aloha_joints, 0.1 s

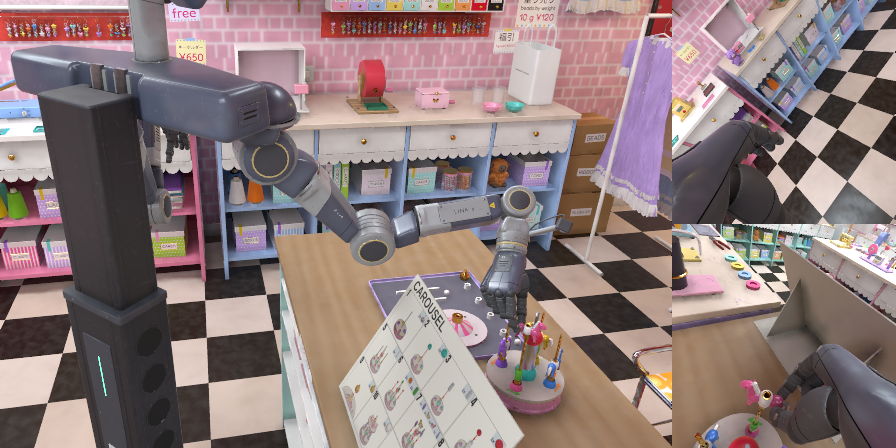R joints 40 50 18 53 -57 -109 127, 291 -661 188, -5 -35 -94, -99 11 1, 1, tips 15 36 124, 16 60 125, 7 45 62, -10 42 56, -22 42 51. L joints 21 27 11 122 1 -112 -9, 411 368 289, 0 0 -100, -92 -39 1, 96, tips 15 12 123, 21 -106 124, 4 -106 125, -13 -107 122, -28 -104 102. Torso joints 687. Base. Camera -703 -842 858, 77 47 -44, 53 -85 3
[0.366, 0.467, 0.193, 2.136, 0.015, -1.961, -0.152, 1.00, 0.015, 0.012, 0.123, 0.021, -0.106, 0.124, 0.004, -0.106, 0.125, -0.013, -0.107, 0.122, -0.028, -0.104, 0.102, 0.703, 0.875, 0.320, 0.919, -0.996, -1.906, 2.209, 0.01, 0.015, 0.036, 0.124, 0.016, 0.060, 0.125, 0.007, 0.045, 0.062, -0.010, 0.042, 0.056, -0.022, 0.042, 0.051, 0.687, 0.000, 0.000, 0.000]

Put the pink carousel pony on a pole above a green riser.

[0.366, 0.467, 0.193, 2.136, 0.015, -1.961, -0.152, 1.00, 0.015, 0.012, 0.123, 0.021, -0.106, 0.124, 0.004, -0.106, 0.125, -0.013, -0.107, 0.122, -0.028, -0.104, 0.102, 0.704, 0.869, 0.323, 0.906, -0.992, -1.893, 2.222, 0.00, 0.016, 0.044, 0.122, 0.017, 0.051, 0.123, 0.007, 0.045, 0.062, -0.011, 0.042, 0.056, -0.021, 0.042, 0.051, 0.687, 0.000, 0.000, 0.000]
